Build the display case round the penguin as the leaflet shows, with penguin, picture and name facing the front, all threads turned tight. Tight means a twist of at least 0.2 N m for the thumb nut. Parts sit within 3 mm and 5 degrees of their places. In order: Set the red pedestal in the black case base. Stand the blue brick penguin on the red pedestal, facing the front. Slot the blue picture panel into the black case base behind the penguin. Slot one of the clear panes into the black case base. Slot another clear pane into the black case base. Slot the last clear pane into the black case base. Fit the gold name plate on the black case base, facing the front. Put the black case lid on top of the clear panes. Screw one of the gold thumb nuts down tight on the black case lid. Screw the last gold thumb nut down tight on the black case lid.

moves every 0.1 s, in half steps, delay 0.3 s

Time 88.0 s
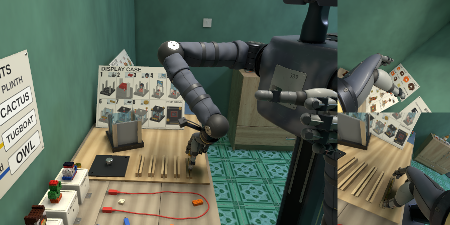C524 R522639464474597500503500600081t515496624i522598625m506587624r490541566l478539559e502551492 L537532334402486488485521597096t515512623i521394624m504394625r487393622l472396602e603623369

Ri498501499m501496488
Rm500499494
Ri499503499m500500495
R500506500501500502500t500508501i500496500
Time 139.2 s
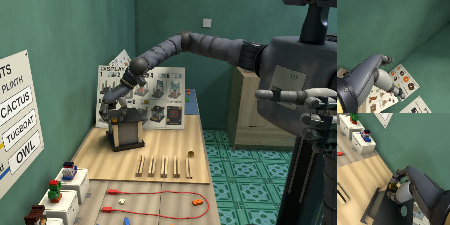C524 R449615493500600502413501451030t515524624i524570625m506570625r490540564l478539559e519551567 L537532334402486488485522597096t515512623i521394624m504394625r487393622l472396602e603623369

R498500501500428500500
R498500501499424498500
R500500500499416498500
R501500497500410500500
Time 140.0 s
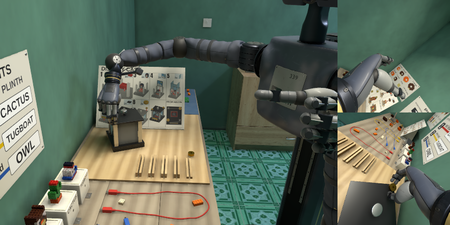C524 R449614493500600501511501401030t515524624i524570625m506570625r490540566l479539560e510557555 L537532334402486488485521597096t515512623i521394624m504394625r487393622l472396602e603623369

R501500502503510501500t499499500i500497500m500496500
R501500502503544501500i500497501
R501500502501572502500i500497501
R500500500499592503500t500503500i500501500e545482578
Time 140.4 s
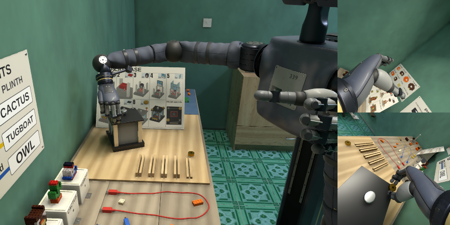C524 R449615493500600501535501406024t515527625i524567625m506565625r490540566l479539560e507558548 L537532334402486488485521597096t515512623i521394624m504394625r487393622l472396602e603623369

R500498500498594501500t501509498i500499499m500497499r500500499l500500499
R503498501498588501500t501513497i499497498m499495498r500500497l501500497
R500500500499580503500t501512497i499495499m499493498
R500498500499574503500m499492497r500500497l501501497
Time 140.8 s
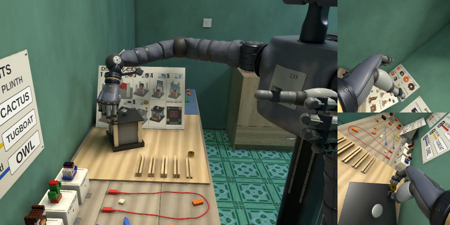C524 R449615493500600502475502403022t515528624i524565625m507564625r490540566l479539559e515555562 L537532334402486488485521597096t515512623i521394624m504394625r487393622l472396602e604623369

R502498499499570503500m500492497r500500497l501500497
R502500499500570500500t501510497i500496499l500500498
R502500499500574500500r500500497l500500498
R502500499500582500500
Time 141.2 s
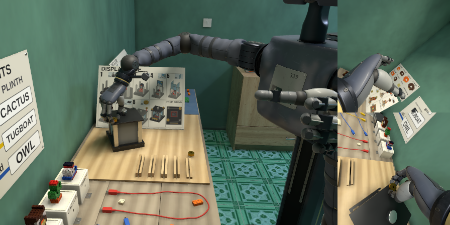C524 R449615493500600501428501431018t515531624i523563625m506564625r490540562l479540556e519552568 L537532334402486488485521597096t515512623i521394624m504394625r487393622l472396602e603623369

R500498500500592500500r500501497l500501498
R500498500501600502500
R500500500501604502500
R500498500501606502500r499501499l500501499e451496420
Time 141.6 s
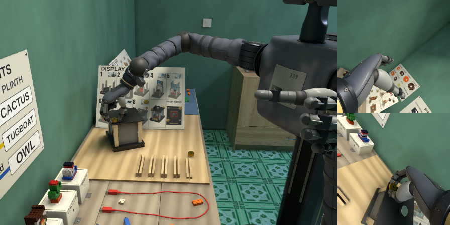C524 R449615493500600500401500484018t515531624i524563625m506564625r491540559l479540553e516551564 L537532334402486488485521597096t515512623i521394624m504394625r487393622l472396602e603623369

R500498500502608499500
R500498500502608499500e457492405
R503498501502604499500r500501499l500501499
R503498501502598499500
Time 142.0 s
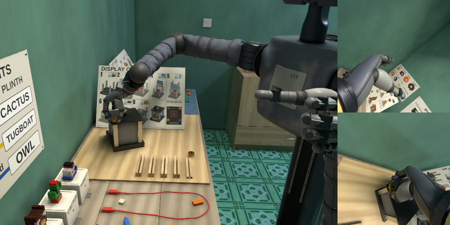C524 R449615493499600500418499557018t515530624i524563625m506563625r490542557l478541552e507551549 L537532334402486488485521597096t515512623i521394624m504394625r487393622l472396602e603623369

R503498501502582499500t501506499i499498500m500496499
R504498500502550499500t500501500i500499500m500499500r500500501l500499501e490498457
R503498501502522499500t500499500i500501500m500501500r500499501 Le506500506
Rt499498500i500502500m500503500
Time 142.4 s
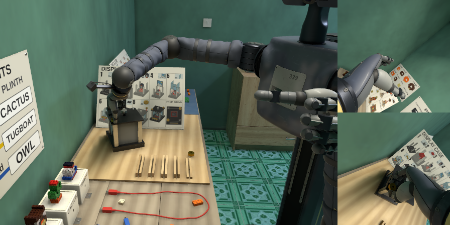C524 R449615493499600501474499597018t515530624i524563625m506563625r490542556l478542551e501553533 L537532334402486488485521597096t515512623i521394624m504394625r487393622l472396602e603623369

Rt500497500i500504500m500504500
Rt500497500
Rm500503500
Rt500498500i500502500r500500502l500500502
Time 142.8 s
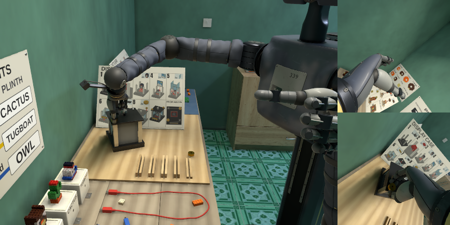C524 R449614493500600501484498599024t515528624i524566625m506566625r490541557l478541552e501551530 L537532334402486488485521597096t515512623i521394624m504394625r487393622l472396602e604623369

R502500499497496499500r500499506l500500503
R502500499497484499500m500501500l501499504
R501500502497460499500t500499500i499501500r500500504l500500503
R499500503497426499500r500500502l500500502
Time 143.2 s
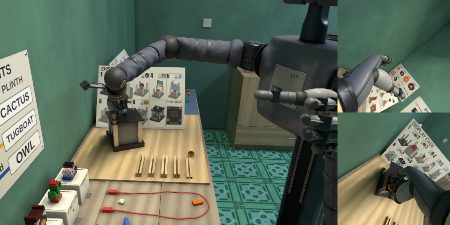C524 R449615493500600501483499598029t515525624i524569625m506569625r490541560l478541554e501551530 L537532334402486488485521597096t515512623i521394624m504394625r487393622l472396602e603623369

R499498503498402501500r500500502l500500502
R500498500498394501500r500500502e534488586
R502500499500392500500r500500502
R502500499498390501500
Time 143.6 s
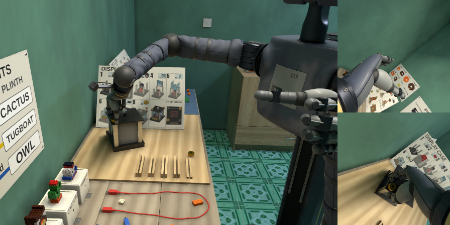C524 R449615493500600500438501579030t515524624i523570625m506570625r490540564l478540557e504550542 L537532334402486488485521597096t515512623i521394624m504394625r487393622l472396602e603623369

R500500500498390501500l501499501e550504582
R501500502498392501500
R501498502498398501500e541496553
R498500501498410501500l500500501
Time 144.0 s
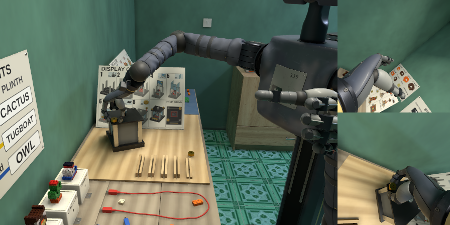C524 R449615493501600500400501510030t515524624i523570625m506570625r490540566l478540558e513550560 L537532334402486488485521597096t515512623i521394624m504394625r487393622l472396602e603623369

R497498499498420501500
R498500501497428499500
R498500501497430499500
R498498501498430501500
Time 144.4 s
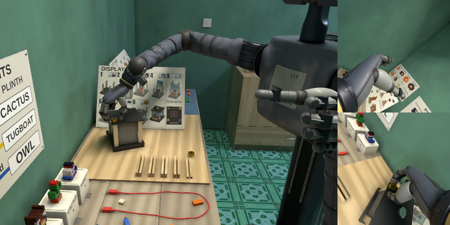C524 R449615493500600501417501445030t515524624i523570625m506570625r490540566l479539560e519550567 L537532334402486488485521597096t515512623i521394624m504394625r487393622l472396602e603623369

R500498500498428501500
R499500498498420501500e476530470 Le501500502
R499502498500410500500
R500502500500404500500
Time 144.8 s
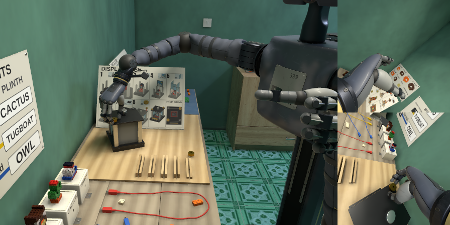C524 R449614493500600500455500411030t515524624i523570625m506570625r490540566l478539560e517553566 L537532334402486488485522597096t515512623i521394624m504394625r487393622l472396602e603623369

R499500498498404501500m500499500
R501498497498426501500t500504500i500495500m500495500
R502498499500458500500
R501500502502498499500i500495500m500495500
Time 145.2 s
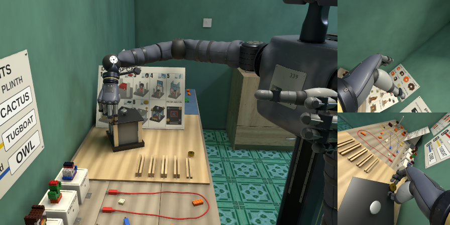C524 R449615493500600499522499402030t515524624i523570625m506570625r490540566l478539560e509559553 L537532334402486488485521597096t515512623i521394624m504394625r487393622l472396602e603623369

R501500502502534499500t500501500i500500499m500499500
R499500503503566501500t501505499i500499499m500498499r500500499l500500499e533488564
R501500502503590501500t501510498i500497499m500497498r500500497l501500497
R503498501500596500500t501513497i499494499m500494498
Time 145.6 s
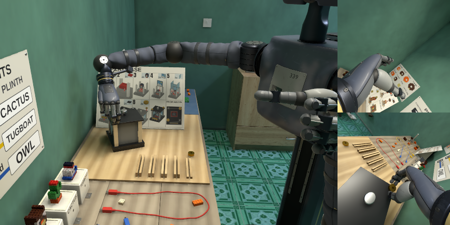C524 R449615493501600499528499404023t515526624i523564625m506564625r490540566l478539560e508559551 L537532334402486488485521597096t515512623i521394624m504394625r487393622l472396602e603623369

R502498499498590501500t502511497r500500497
R502498499498582501500m500494498r500500497l501500498e529476536 Le500502500
R502498499500576500500i500494499m500493498l500500498
R502498499500572500500r500500497l500500498
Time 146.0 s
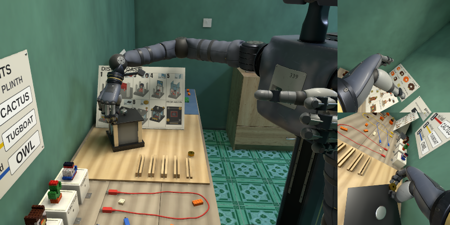C524 R449615493501600500463500407019t513530624i523564625m506564625r490540563l479540557e517556565 L537532334402486488485522597096t515512623i521394624m504394625r487393622l472396602e603623369

R502498499500572500500r500500497l500500498
R502498499500574500500
R502498499501580502500r500501497l500501498
R502498499503586501500
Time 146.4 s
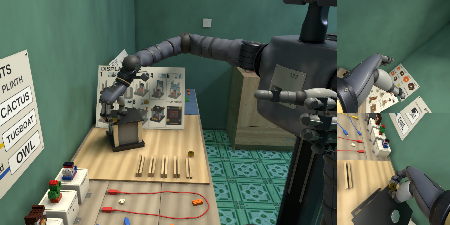C524 R449615493501600499421501439018t514530623i524563625m507563625r490540560l479540554e519552568 L537532334402486488485521597096t515512623i521394624m504394625r487393622l472396602e603623369

R502498499502596499500e467488457
R501498497502604499500t503510498r499501499l500501498
R502498499503606501500
R502498499503606501500
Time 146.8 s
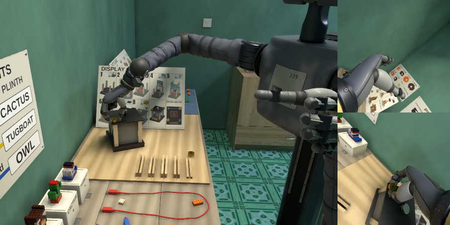C524 R449615493501600499400501498018t514530623i524563625m507563625r490541557l479541552e515551563 L537532334402486488485521597096t515512623i521394624m504394625r487393622l472396602e603623369

R502498499502608499500t503510497i498494498r500502499e455502410
R502498499502608499500 Le505500504
R502498499504600498500e469510414
R502498499504586498500t501507499i499496499m499497499 Le498502496
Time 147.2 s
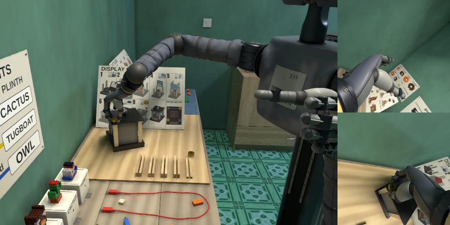C524 R449615493500600498428501569018t515530624i524563625m507563625r490542556l478541551e506551546 L537532334402486488485521597096t515512623i521394624m504394625r487393622l472396602e603623369

R502498499502556499500t500502500i500499500m500499500r500499500e487500452 Le497500495
Rt500499500i500501500m500501500e495488478
R500498500500484500500t500498500i500502500m501503500e504476507
R500498500500450500500t500497500i500503500m500504500 Le500500500
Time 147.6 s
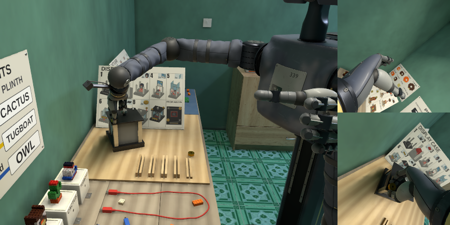C524 R449615493500600499480501598019t516529624i523564625m506563625r490543556l478541551e501553532 L537533334402486488485521597096t515512623i521394624m504394625r487393622l472396602e604623369

R500498500500422500500t500496500i500504500m500505500
R500500500498402501500e526498581
R502502504498394501500m500503500r500500501l500500501
R501500502498394501500r500499502l500499503
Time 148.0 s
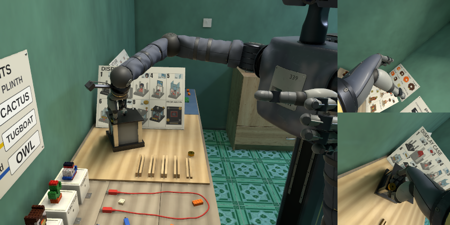C524 R449614493501600500451501587026t516526624i524567625m507567626r490542556l478541551e503548538 L537532334402486488485521597096t515512623i521394624m504394625r487393622l472396602e603623369

R500500500498394501500t499499500r500498506
R500498500499394503500l501498505e546506575
R501498502499398503500 Le498500501
R501500502498406501500r500500502l501499504e539502550
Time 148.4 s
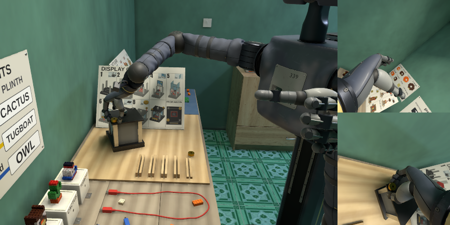C524 R449615493501600500404501527030t516524624i524569625m507569625r490541559l478541553e511550556 L537532334402486488485521597096t515512623i521394624m504394625r487393622l472396602e604623369

R498500501498416501500r500500502l500500502 Le496502497
R496498500498422501500r500500502l500500502
R498500501497428499500r500500502l500500502
R499500503497430499500r500500502
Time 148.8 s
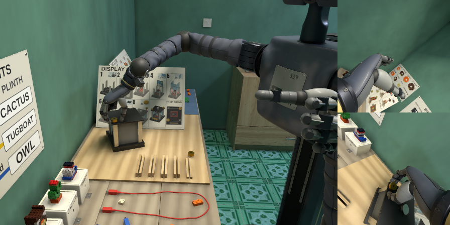C524 R449615493501600500409501459031t515524624i524569625m507570626r490540563l479539558e518550567 L537532334402486488485522597096t515512623i521394624m504394625r487393622l472396602e603623369

R498498501498430501500
R498498501498428501500
R500500500498422501500
R499500498500414500500
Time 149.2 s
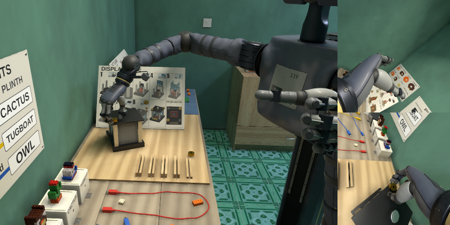C524 R449615493501600500442500418031t515524624i524569625m507570626r490540565l479539559e518552567 L537532334402486488485521597096t515512623i521394624m504394625r487393622l472396602e603623369

R499500498500408500500
R499500498498408501500
R502500499498420501500t500505500i500495500m500494500
R502500499500450500500
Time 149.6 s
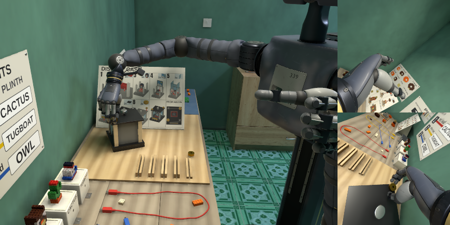C524 R449614493501600500500500400031t515524624i524569625m507570626r490540566l479539560e512557558 L537532334402486488485521597096t515512623i521394624m504394625r487393622l472396602e603623369

R500500500502476499500i500495500m500494500
R501500502t500501500i500499500m500499500
Rt500505498i500499499m500499498r500500499l500500499
Rt501510498i499497499m499496498r500500497l501500497
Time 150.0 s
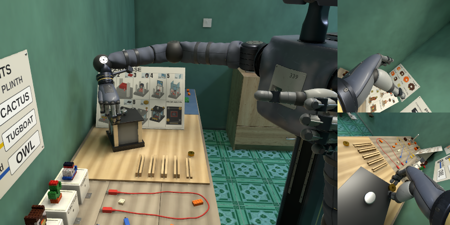C524 R449615493501600499539499408023t515527624i524565625m507564626r490540566l479539560e506559547 L537532334402486488485521597096t515512623i521394624m504394625r487393622l472396602e603623369

Rt501509498
R500498500501506502500t501509498i500496499m500495499r500500497l501501497
R502498499501518502500t501510497i500496499m500494498r500500497l501500497
R500498500501540502500l500500498e522490545
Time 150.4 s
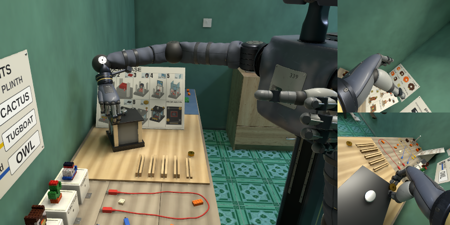C524 R449615493501600499540499408019t515529624i523563625m506564625r490540563l479539557e506559546 L537532334402486488485521597096t515512623i521394624m504394625r487393622l472396602e603623369

R500498500501572502500t501511497r500500497l500500498
R500498500501592502500i499496499m500494498l500500498
R500498500498594501500r500501497l500501498e545480569
R500498500498588501500l500501498
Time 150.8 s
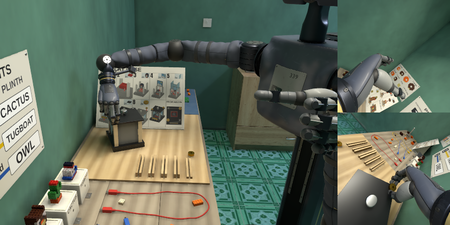C524 R449615493500600501511501401018t515530624i524562625m506563625r490540560l479539554e510557555 L537532334402486488485521597096t515512623i521394624m504394625r487393622l472396602e603623369

R500498500498578501500
R500498500498572501500r499501499l500501499
R500498500500570500500
R501498502500570500500
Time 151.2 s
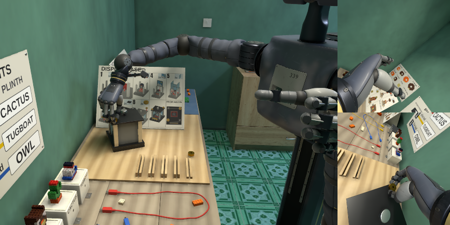C524 R449615493500600501449500414018t515530624i523562625m506564625r490541557l479540552e518554566 L537532334402486488485521597096t515512623i521394624m504394625r487393622l472396602e603623369

R501500502500574500500r500501499l500501499
R501498502500580500500
R501498502500590500500
R500500500500600500500
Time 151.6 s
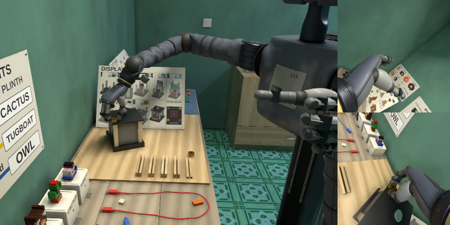C524 R449615493500600500413500451018t515530624i523563625m506564625r490542557l478541551e519552568 L537532334402486488485521597096t515512623i521394624m504394625r487393622l472396602e603623369

R500498500500606500500
R501498502500608500500
R501498502502610499500e452498412
R501498502502610499500i499494498r500501500e455494406
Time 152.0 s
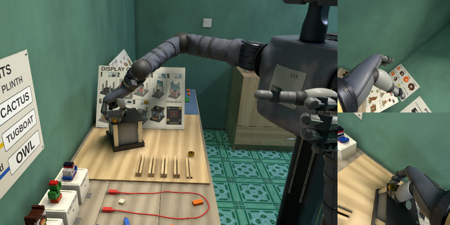C524 R449615493500600499402500519018t515530624i524563625m506564625r490542556l478542551e512552559 L537532334402486488485521597096t515512623i521394624m504394625r487393622l472396602e603623369

R503498501502606499500t499506499i499496499m500495499
R503498501500600500500e471510418
R503498501500582500500t500504499i500498499m500497499 Le500500500
R504498500502550499500t500501500i500499500m500499500e490500457
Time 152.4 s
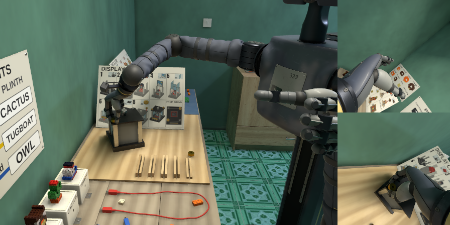C524 R449615493499600500446500584018t516530624i524562625m506563625r490543556l478542551e503552541 L537532334402486488485521597096t515512623i521394624m504394625r487393622l472396602e603623369

R504498500502512499500t500499500i500501500m500501500e496484484 Le499500498
R502498499500476500500t500498500i500503500m500503500
R501498502500444500500t500497499i500504499m500504499e511484542
R501498502500418500500i500503500
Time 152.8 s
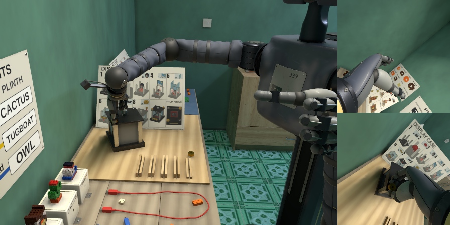C524 R449615493499600501482499598021t516528624i524564625m506564626r490543556l478542551e501552531 L537532334402486488485521597096t515512623i521394624m504394625r487393622l472396602e604623370

R501500502500402500500t500498500i500503500m500504500r500499502l500499501
R500500500500396500500t500498501r500497503l500498504
R500500500500394500500i500502500r500497504l501497504
R500500500500394500500r500499506l501499505
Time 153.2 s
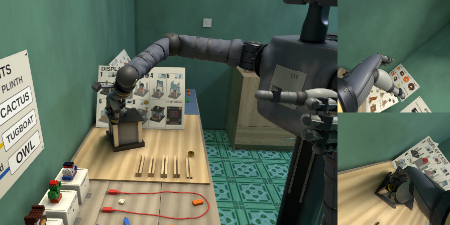C524 R449614493499600500433499574027t516526624i524567625m506568625r490543556l478542551e505550543 L537532334402486488485521597096t515512623i521394624m504394625r487393622l472396602e603623369

R500498500500396500500t499500500r500500504e550498578
R500498500499398498500r500499503l500500502 Le500500500
R500498500497404499500r500500502l500500502
R498498501498414501500r500500502
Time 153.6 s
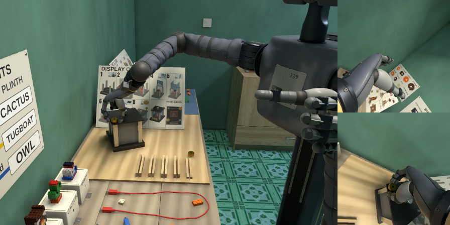C524 R449615493500600501400500506031t515524625i524569625m506570625r490540563l479540556e514550560 L537532334402485488485522597096t515512623i521394624m504394625r487393622l472396602e603623369

R499500503498424501500t500499500r500500502l500500502
R498500501497428499500r500500502
R498500501497430499500l501500501
R497498499500430500500
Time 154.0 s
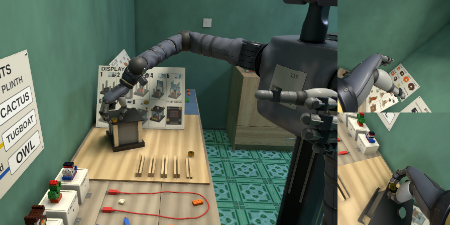C524 R449614493500600501417500444031t515524624i524569625m506570625r490540565l478539558e519550567 L537532334402486488485521597096t515512623i521394624m504394625r487393622l472396602e603623369

R498500501500428500500
R500500500500420500500
R500500500500412500500
R499500498500408500500
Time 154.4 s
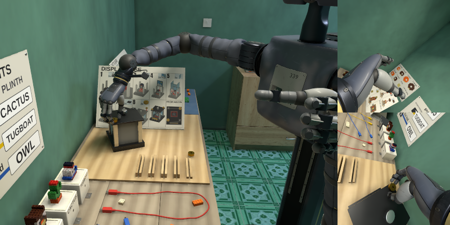C524 R449614493500600501456501410031t515524624i524569625m506570625r490540566l479539559e517553566 L537532334402486488485521597096t515512623i521394624m504394625r487393622l472396602e603623369

R499500498500408500500
R501500497500426500500t500506500i500497501m500495500
R502500499500456500500
R501500502502494499500i500496500m500494500
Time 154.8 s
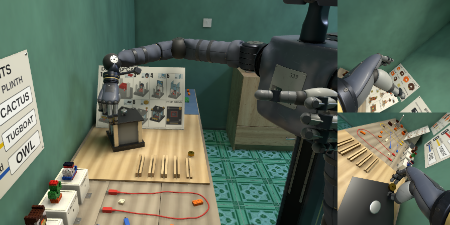C524 R449614493499600500520500402031t515523624i524569625m506570625r490540566l479539559e509558553 L537532334402486488485521597096t515512623i521394624m504394625r487393622l472396602e603623369

R501498502500530500500t500502499i500499499m500499499e515488531
R501500502500562500500t501506498i499498499m500499499r500500499l500500499
R501500502500586500500t501510497i499496499m500497498r500500497l500500497
R502498499500596500500t501512497i499495499m500495498
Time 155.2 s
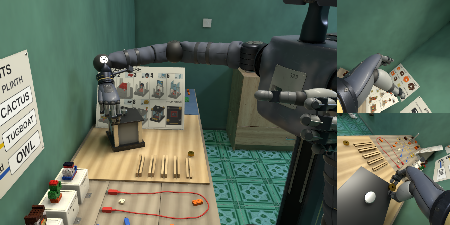C524 R449615493500600500529500404022t514528625i524566625m506565625r490540566l479539559e508558551 L537532334402486488485521597096t515512623i521394624m504394625r487393622l472396602e603623369

R502498499499592503500t502510498r500500497
R501498497499582503500t503510498i499495499m499495499r500500497l501500498
R501498497498576501500i499494499r500500497l501501498e520478523
R501498497498572501500t503510497m500494498r500500497l501501498
